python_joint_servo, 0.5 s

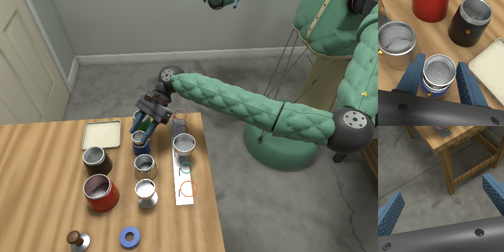R joints 48 30 -33 138 -116 87 14, 592 -5 278, 37 69 -61, 89 -45 3, 110. L joints 75 52 -81 93 -151 80 84, 959 454 92, 61 49 -62, 62 -79 -3, 44. Torso joints 621. Camera 903 950 757, -13 -60 -79, -98 18 3
right.servo_j([0.831, 0.523, -0.578, 2.403, -2.017, 1.518, 0.244])
right.gripper.move(0.110)
left.servo_j([1.303, 0.906, -1.415, 1.623, -2.640, 1.398, 1.467])
left.gripper.move(0.044)
torso.move(0.621)

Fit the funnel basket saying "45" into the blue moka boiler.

right.servo_j([0.829, 0.524, -0.578, 2.404, -2.019, 1.516, 0.243])
left.servo_j([1.293, 0.902, -1.437, 1.612, -2.652, 1.376, 1.491])
left.gripper.move(0.040)
torso.move(0.622)
